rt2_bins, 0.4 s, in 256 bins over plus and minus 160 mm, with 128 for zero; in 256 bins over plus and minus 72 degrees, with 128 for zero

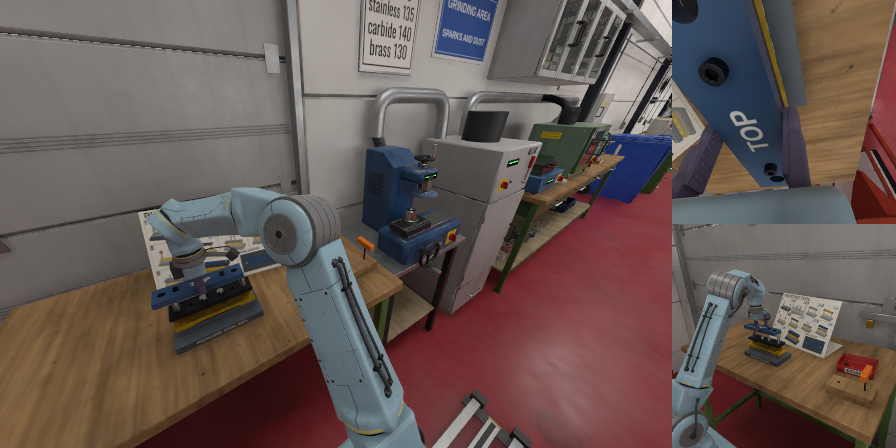R 565 182 164, -1 1 -100, -100 0 1, 54. Base. Camera 16 134 585, 73 -49 -48, -56 -83 0

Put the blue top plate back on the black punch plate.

0 132 119 118 128 128 128 99 128 128 128
